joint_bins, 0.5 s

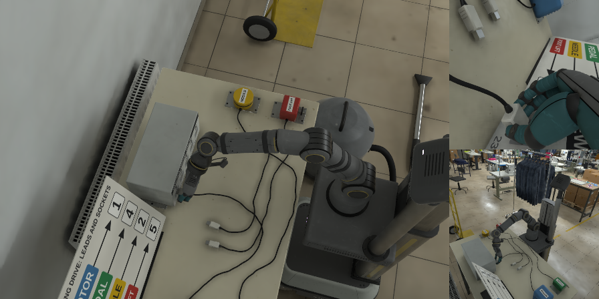R joints -6 33 3 75 41 53 -107, 589 174 56, 36 0 -93, 3 100 1, 19, tips 12 23 104, 20 54 105, 3 56 105. Torso joints 454. Base. Camera 317 716 1633, 11 -42 -90, -97 -26 0

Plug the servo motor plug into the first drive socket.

129 134 127 118 127 132 129 15 128 128 128 128 127 128 128 128 128 128 128 128 128
